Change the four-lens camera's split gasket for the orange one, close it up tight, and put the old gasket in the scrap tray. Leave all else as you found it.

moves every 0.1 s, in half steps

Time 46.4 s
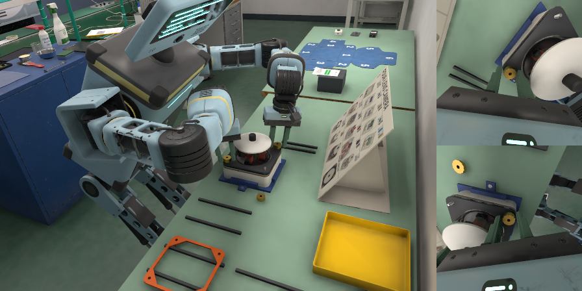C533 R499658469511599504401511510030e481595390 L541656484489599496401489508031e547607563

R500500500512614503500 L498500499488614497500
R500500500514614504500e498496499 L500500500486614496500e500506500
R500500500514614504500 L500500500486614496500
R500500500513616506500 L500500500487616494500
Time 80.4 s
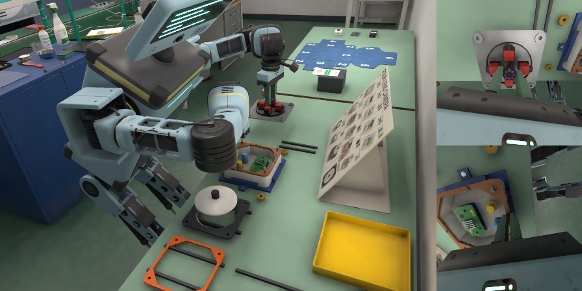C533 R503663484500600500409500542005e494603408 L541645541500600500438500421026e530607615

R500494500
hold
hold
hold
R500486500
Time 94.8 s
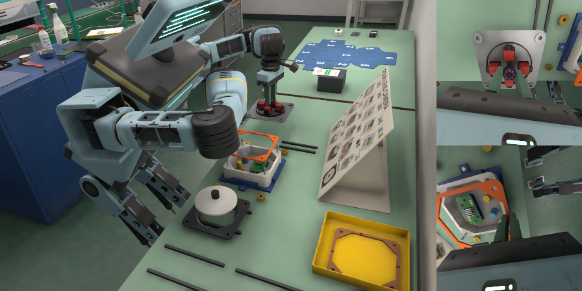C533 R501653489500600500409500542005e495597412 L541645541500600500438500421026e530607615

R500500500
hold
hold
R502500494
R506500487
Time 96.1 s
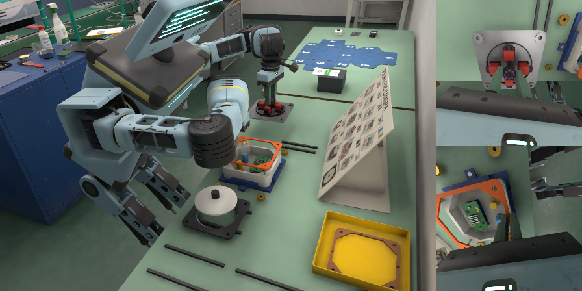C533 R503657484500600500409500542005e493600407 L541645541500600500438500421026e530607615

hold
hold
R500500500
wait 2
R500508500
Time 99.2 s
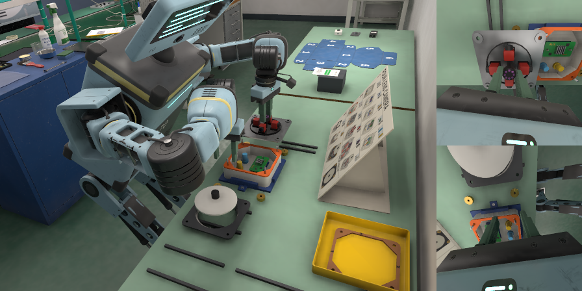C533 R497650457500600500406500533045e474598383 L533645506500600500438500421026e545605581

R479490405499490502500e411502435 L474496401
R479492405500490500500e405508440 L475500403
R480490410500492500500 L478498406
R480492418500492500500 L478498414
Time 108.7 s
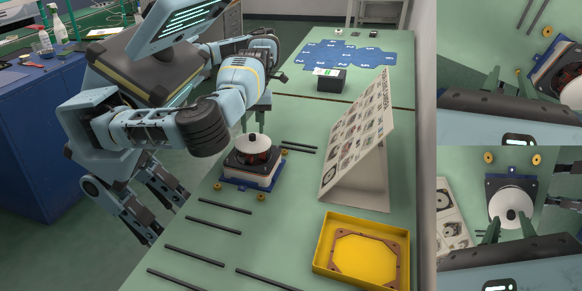C533 R520637473501600500401501513039e489589404 L527652519500600500484500401039e541605596

R503514437500456500500 L442556457500476500500
R505528422500446500500 L448550463499476502500
R507538413500442500500e460532440 L462536475499482502500
R505542412500442500500e453532440 L478520486498486499500
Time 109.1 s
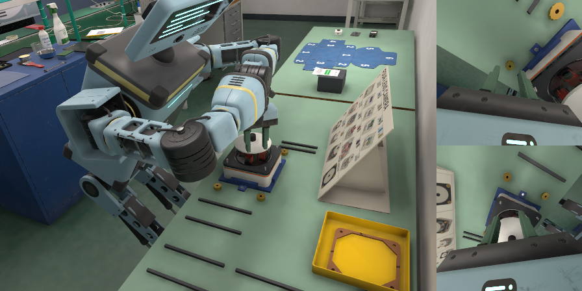C533 R521643456500600500404500473039e482596392 L518661512500600500500500400039e544609585

R504550417500442500500e454534446 L490510493
R505562427500442500500 L498504496500498500500
R505568446500442500500
R502566463498442499500
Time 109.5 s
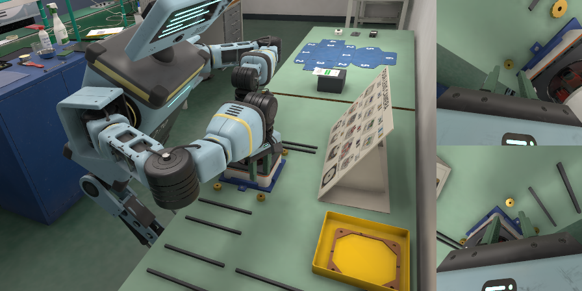C533 R522657442500600501424500435039e473604382 L517662512500600500502500400039e545610584

R502550482498452499500
R501532496500464500500
R500516500500480500500
R500506500500492500500
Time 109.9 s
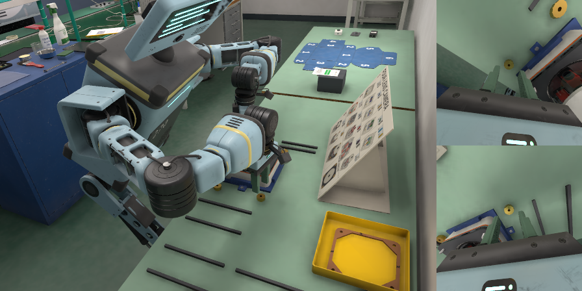C533 R522663441500600500441500419039e472609381 L517662512500600500502500400039e545610584

hold
R500500500
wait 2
R500508500 L499510502
R503520499 L499520502
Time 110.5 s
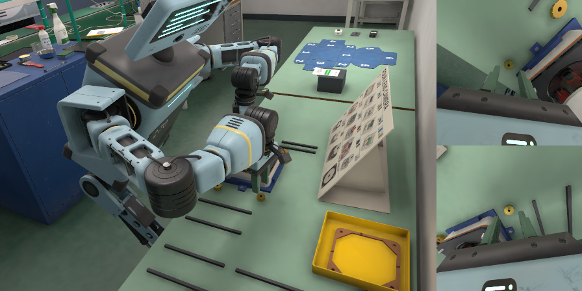C533 R522664441500600500442500419039e472609381 L517663512500600500502500400039e545610584

R503534499 L500534500
R501544498 L500542500
R500542500498500499500 L500540500
R500534500 L500534500
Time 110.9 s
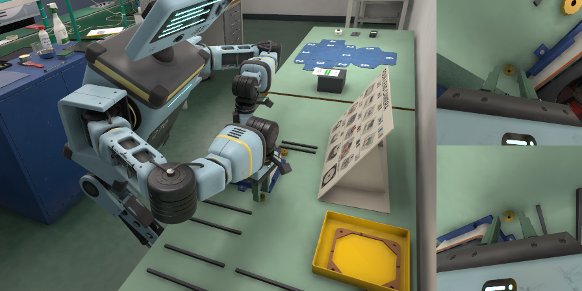C533 R522672440500600500442500419039e472613382 L517671512500600500502500400039e544615584

R500524500 L500526500
R500520500 L499522502
R500512500 L500512500
hold
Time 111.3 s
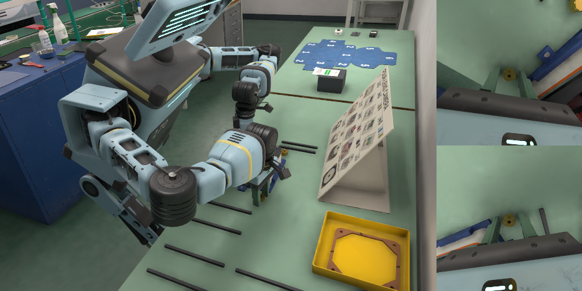C533 R522676440500600500442500419039e472615382 L517675512500600500502500400039e544618584

hold
R500506500500500500460 L500504500500498500461
hold
hold
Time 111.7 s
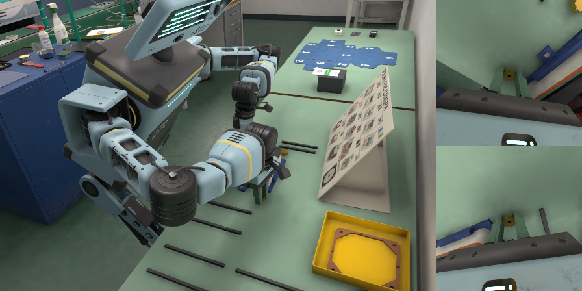C533 R522676441500600499442500419022e472615382 L517675512501600500503500400024e544618584

hold
hold
hold
R500498500502492501500 L500498500500498500500
R500486500502478501500e499484497 L500488500500492500500
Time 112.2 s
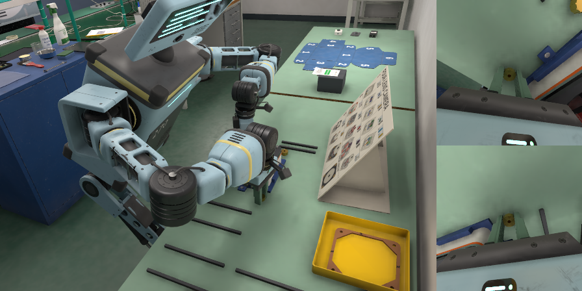C533 R522676441500600500445500416022e472615382 L517675512500600500504500400023e544618584

R502460501501462498500 L501464498500486500500
R501430503499450497500 L499438497500480500500e505462496
R499408504500444500500 L499418494500478500500e505448492
R502398508499442502500 L498408489502476501500e505442484
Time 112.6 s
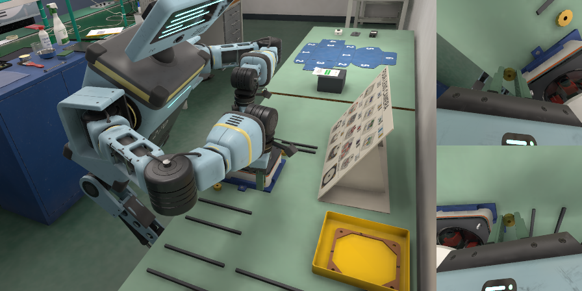C533 R522660441500600500481500402022e473608381 L517660511500600500519500402023e545611583

R505402518500440500500 L494410477502476501500
R509418527500442500500 L490422465500478500500
R513448539500442500500 L487440454500478500500
R517480551500442500500 L485460447500476500500
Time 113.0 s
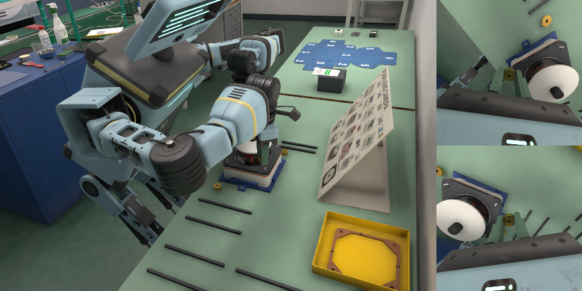C533 R525644448500600500525500403022e477599386 L514644503500600500536500407023e546600574

R516500549500448500500 L486482452500480500500
R512506537500460500500 L491500470500484500500
R509504523500474500500 L496506488499490502500
R504502512500486500500 L499506494
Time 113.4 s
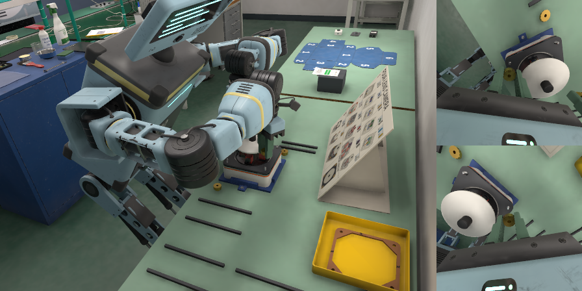C533 R527645455500600500550500413022e483600392 L512644497500600500546500411023e546598566

R501500506501494498500 L499502497498498499500
hold
R498500499500500500500 L500500500
hold
hold
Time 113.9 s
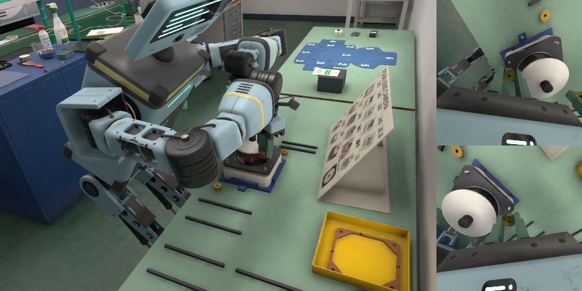C533 R527645456500600500551500414022e483600393 L512644497500600500546500411023e546598566

hold
R500508500502500501500 L500508500
R500516500503500502500 L498516499497498501500
R501530498508500503500e494514491 L498528499494498498500
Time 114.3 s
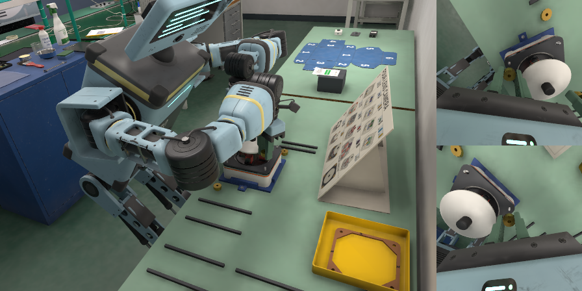C533 R527648456499600502551502414022e483601392 L512647497500600498547498412023e547600566

R500540500511500502500 L500538500491500496500
R500540500508500503500 L498540499492500497500
R500534500 L500534500
R500524500498500499500 L500524500502500501500
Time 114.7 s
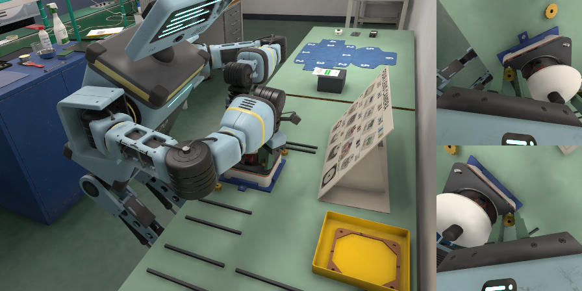C533 R527656456498600506551507414022e482606391 L512655497502600494547494412023e547605568

R500514500493500496500 L500516500506500502500
R500510500491500496500 L500512500508500503500
R500510500491500496500 L500510500508500503500
R500512500494500498500 L500510500
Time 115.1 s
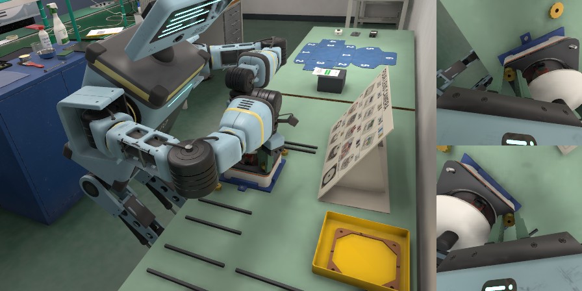C533 R527658456500600500551500414022e483606392 L512657497500600500547500412023e547606566

R500510500 L500508500
L500506500
hold
hold
R501502498500548500500 L499502502500548500500e500498500
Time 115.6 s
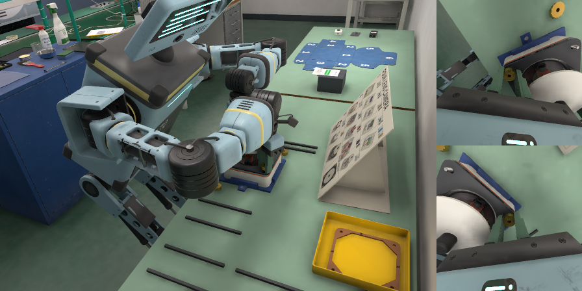C533 R527659456500600500551500414022e483607392 L512658497500600500547500412023e547607566

R500502500502598501500 L499502502500598500500
R500502500502616501500 L499502502500616500500
R500502500502618501500e500496500 L499502502500618500500e501502503
R500502500502618501500 L500500500500618500500
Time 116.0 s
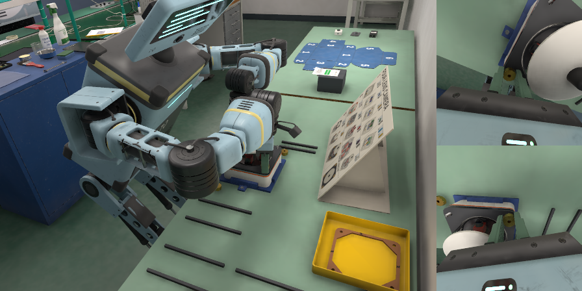C533 R527659456501600500475500403022e483606392 L512658497500600500471500404023e547607565

R500502500502618501500 L500500500500618500500
R500500500502616501500 L500500500500616500500
R500500500502616501500 L500500500500616500500e500500500
R500500500502618501500 L500500500500618500500
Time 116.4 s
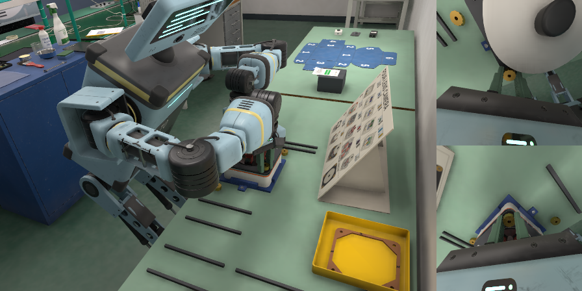C533 R527659456500600500415500448022e483606392 L512658497500600500412500452023e547608565

R500500500502618501500 L500500500500618500500
R500500500502616501500e500496500 L500498500499616502500
R500498500502616501500 L500498500499616502500
R500498500500618500500 L500498500500618500500e500498500
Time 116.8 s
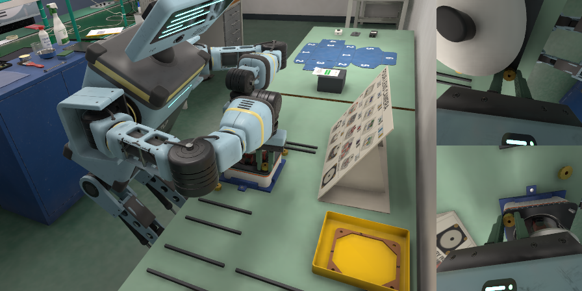C533 R527659456500600500410500543022e483606392 L512658497500600500412500547023e547610565

R500498500499618502500 L500498500500618500500
R500498500501616503500 L500498500500616500500
R500498500502616501500 L500496500500616500500
R500496500502618501500e500492500 L500496500500618500500e500498500
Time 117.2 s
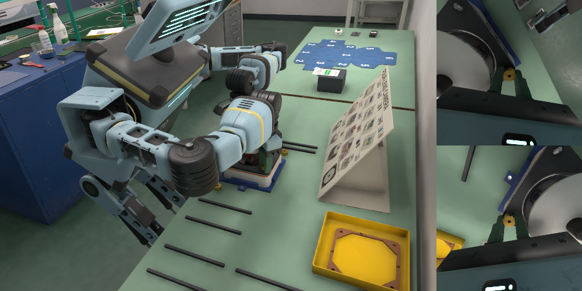C533 R527659456500600500475500597022e483605392 L513658497500600500480500598023e547610565

R500496500502618501500 L498496499499616502500
R500496500500616500500 L497496501499616502500
R500496500500616500500 L497496501500616500500
R500496500500616500500 L500496500500616500500e499498497
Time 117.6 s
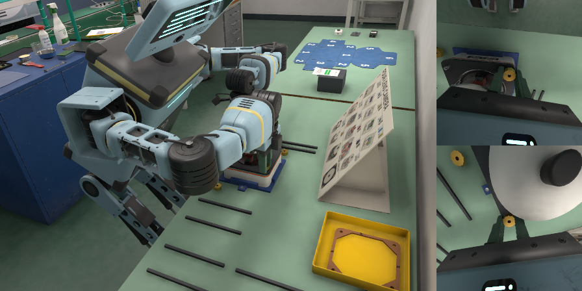C533 R527659456500600500559500581022e483604392 L512658497500600500563500578023e547611565

R500496500502616501500 L500496500499618502500
R500494500502618501500e498488499 L499496502499618502500
R500494500500610500510 L497498501499608502510
R500494500500568500505 L497498501500568500504
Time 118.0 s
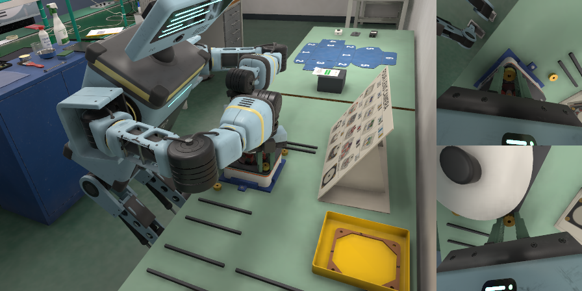C533 R527659456500600500600500508026e483603392 L512658496500600500600500504026e547612565

R500496500500524500500
L500500500500504500500
R500502500502492501504 L502500501497494501504
R500498500512458503500 L500496500487458498500e501496524
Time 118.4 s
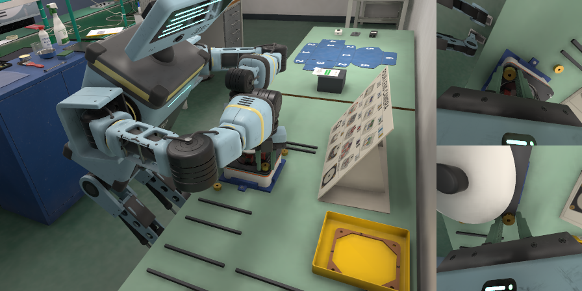C533 R527658456500600500600500499031e483603392 L512657497500600500600500494031e547612565

R500492500522422503500 L500492500478420497500
R500492500520400499500 L500492500481398500500
R500498500513390492500 L500496500490390508500
R500500500506384487500 L500500500494386513500
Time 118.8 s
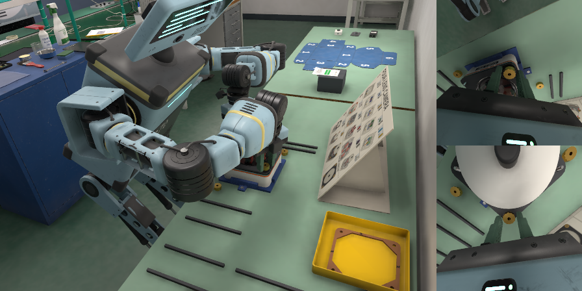C533 R527657456496599512577496563031e481607389 L512656497504599489580504560031e547612570

R500500500504384486500e500502500 L500502500496384514500e501500503
R499500502504384486500 L500500500497384512500
R500500500504386486500 L500500500497386512500
R500500500504384486500 L500500500496386514500
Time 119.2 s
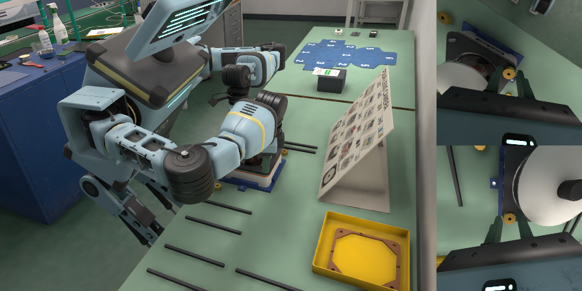C533 R527657456496599511501489599031e481608389 L512656497504599489505511599031e547613570

R500500500504384486500 L500500500496384514500
R500500500504386486500e498502499 L500500500497384512500e501500498
R500500500506386487500 L500500500497386512500
R500500500506384487500 L500500500496384514500
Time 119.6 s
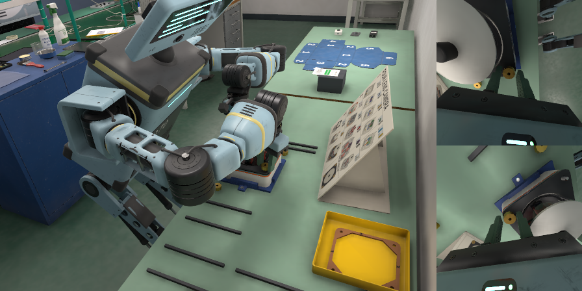C533 R527657456496599511424490564031e481609390 L512656497504599489427511567031e547613570

R500502500504384486500 L500500500496384514500
R500500500505386484500e500502500 L500500500497386512500
R500500500507384486500 L500500500497384512500e502500501
R500500500504384486500 L500500500494384513500
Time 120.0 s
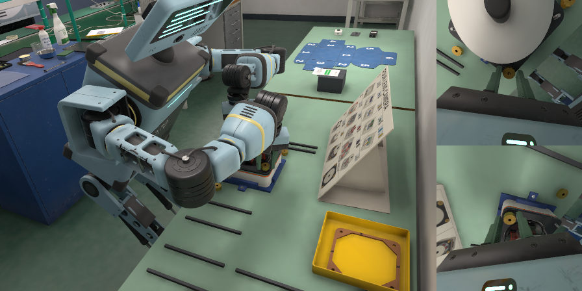C533 R527657456496599512402498482031e481611389 L512656497504599489401503487031e547615569

R500500500504386486500 L500500500494386513500
R500500500504386486500 L500500500496386514500
R500500500504384486500e500500500 L500500500496384514500e500502500
R500500500504384486500 L500500500496384514500
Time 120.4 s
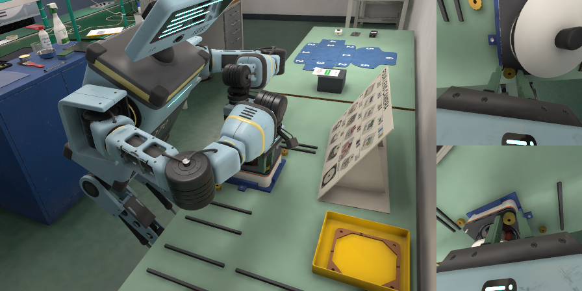C533 R527657456496599511450508414031e481612390 L512656497504599489446492416031e547616569

R500500500504384486496 L500500500497384512496
R498504499494386487500 L500502500506386513500
R500506500483388486500 L500506500517388514500e500490467
R500506500483420489500 L500506500518420512500e502480475
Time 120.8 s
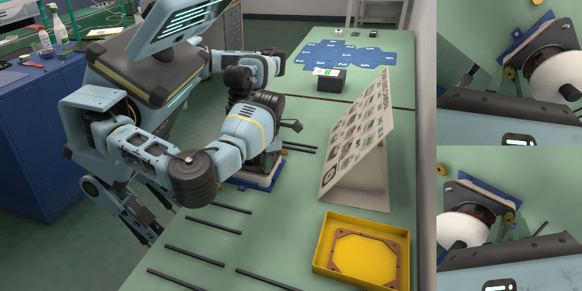C533 R527658456498600504534504406027e483612392 L512657497502600496530496405027e547616566

R500502500492466495500 L500502500508466505500
hold
L500500500
R500500500500502500473 L500500500500502500473
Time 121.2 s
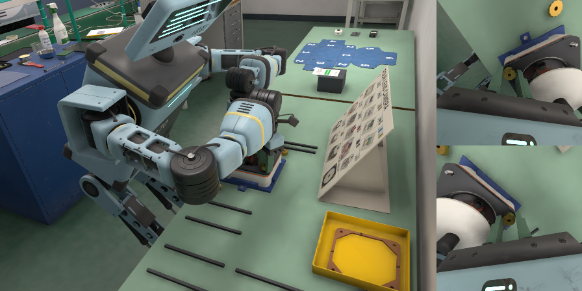C533 R527658456500600500548500412027e483611392 L512657497500600500544500410027e547615565

hold
hold
hold
hold
R500500500500534500500 L500500500500534500500
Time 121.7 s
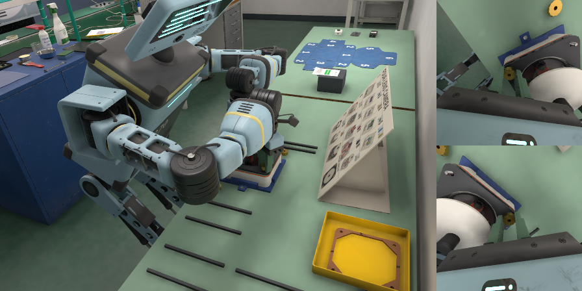C533 R527658456500600500548500412023e483611392 L512657497500600500543500410023e547615565

R500502500500582500500 L500500500500582500500
R500502500499610502500e502496501 L500500500500610500500
R500500500499616502500 L500500500500616500500
R500500500500616500500 L500500500500616500500e502498501
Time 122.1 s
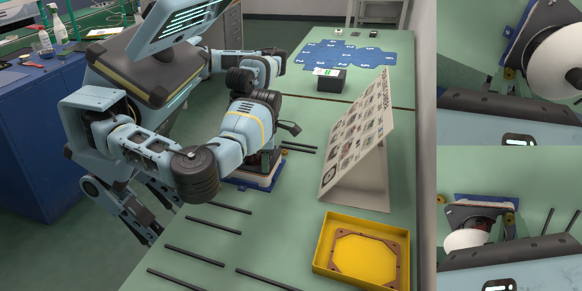C533 R527658456500600500477500403023e484611392 L512657497500600501472501404023e547615564

R500502500500616500500 L500500500499616502500
R500502500500616500500 L500500500499616502500
R500502500499616502500 L500500500497616501500
R500502500499618502500 L500500500497618501500e499498502
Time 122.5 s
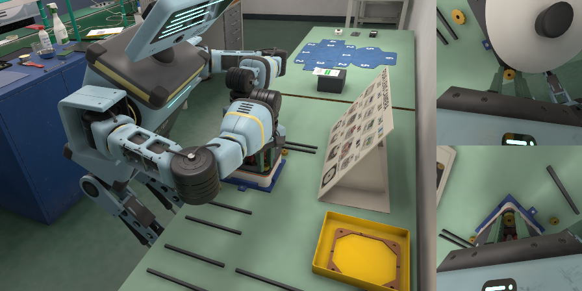C533 R527658456500600500411500455023e484611392 L512657497500600500408500460023e547616564

R500502500500618500500 L500500500500618500500
R500502500502616501500 L500500500500616500500
R500500500502616501500 L500500500500616500500
R500500500500616500500e500496500 L500500500500616500500
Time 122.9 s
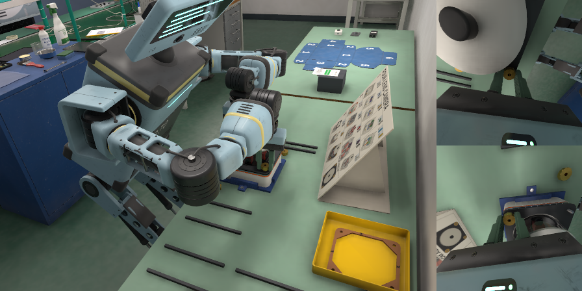C533 R527658456501600500409501541023e484612392 L512657497500600500411500545022e547616564

R500502500499618502500 L498500499499616502500
R500502500501618503500 L498500499499618502500e500496500
R500502500502616501500 L498500499499618502500
R500502500500616500500 L500500500499616502500
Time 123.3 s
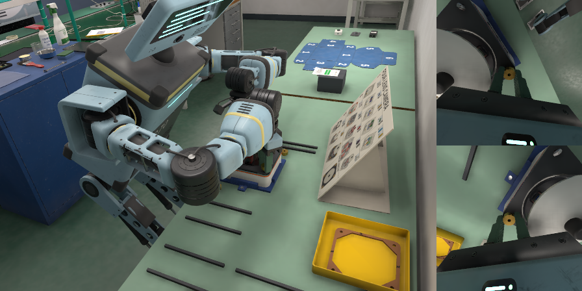C533 R527658456500600500473500596023e484612392 L512657497500600500478500598022e547616564

R500500500502618501500 L500500500499616502500
R500500500502618501500 L500500500500618500500
R500500500500616500500 L500500500500618500500e500498500
R500502500500616500500 L500500500500616500500
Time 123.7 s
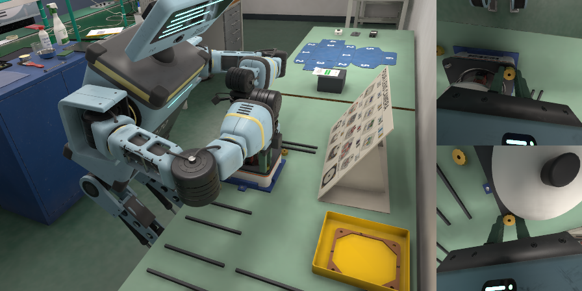C533 R527658456501600500557500582023e484613393 L512657497500600500561500579022e547616564

R500502500502616501500 L500500500500616500500
R500502500502618501500e500498500 L500500500499618502500
R500500500502616501510 L500500500499616502510
R500500500500582500504 L500500500499582502505
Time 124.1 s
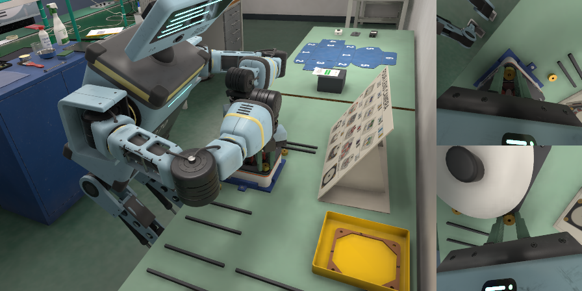C533 R527658456500600500600499509029e484613392 L512657497500600500600500504029e547617564

R500500500500534500500
R500498500508478503497 L499498502491478499500
R500494500521430504500 L499494502481430497500e499498531
R500494500523404501500 L500494500479404499500
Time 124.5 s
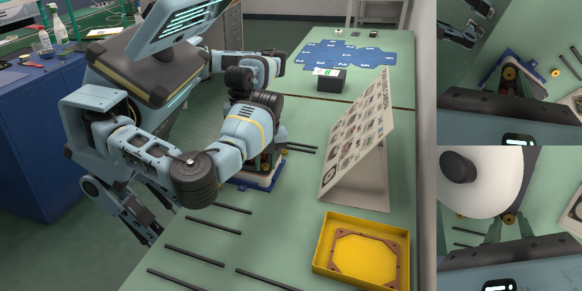C533 R527658456498600507598501518033e482614391 L512657497502600493599499513028e547617567

R500496500513392494500 L501498498487392506503
R500500500506386487500 L500500500492386512500
R500502500504384486500 L500500500497386512500
R500500500504384486500 L500500500497384512500
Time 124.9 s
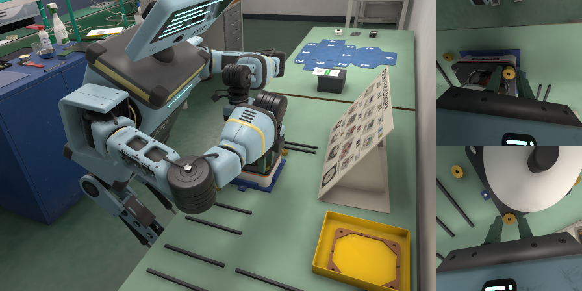C533 R527658456496599511552493585030e481616390 L512656497504599489556507582031e546619569

R500498500506386487500e500496500 L500500500496384514500e500502500
R500500500506386487500 L500500500496386514500
R500500500505386484500 L500500500496386514500
R500500500505384484500 L498500499496384514500
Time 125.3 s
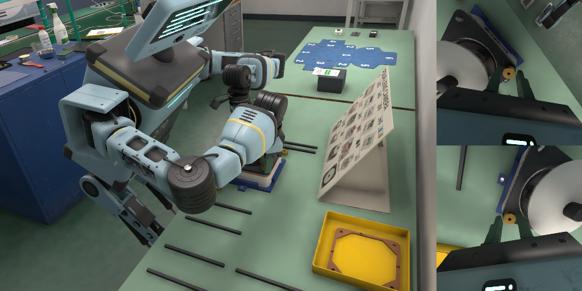C533 R527657456496599511468488594030e481616390 L512656497504599488473512596031e546620569

R500500500504384486500 L500500500497384512500
R500500500504384486500 L500500500497384512500
R500500500504384486500e500498500 L500500500496384514500
R500500500504386486500 L500500500496386514500
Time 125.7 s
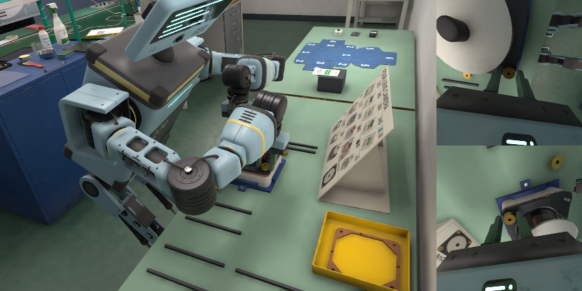C533 R527657456496599511407492535030e481617391 L512656497504599489409508540031e546622568

R500500500506386487500 L500500500496386514500e498502499
R500500500506384487500 L500500500497384512500
R500500500504384486500 L500500500497384512500
R500500500504386486500 L500500500496386514500
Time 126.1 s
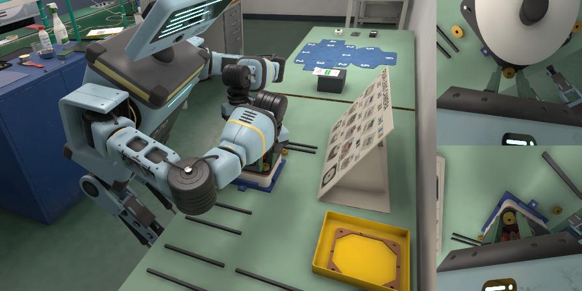C533 R527657456496599511413502451030e481617391 L512656497504599489411499455031e546624568

R500500500504386486500e498496496 L500500500494386513500
R500500500506384487500 L500500500496384514500
R500500500506384487500 L500500500496384514500
R500502500499386487497 L500502500502386511496e503494492
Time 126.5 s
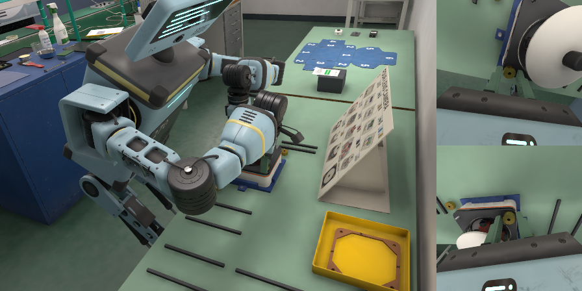C533 R527657456496599512481511402030e481617391 L512656497504599489477490403031e545627567

R500506500485390486500 L500506500516390513500e511442483
R500506500481408485500 L500506500520408513500e513414484
R500504500488450492500 L500504500512450508500
L500500500503484502500
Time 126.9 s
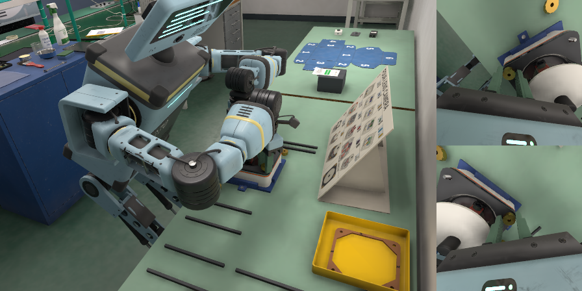C533 R527658456500600500544500410027e484615393 L512657497500600500539500408027e547615564

L500500500
hold
R500500500500500500500
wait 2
R500500500500500500472 L500500500500500500473
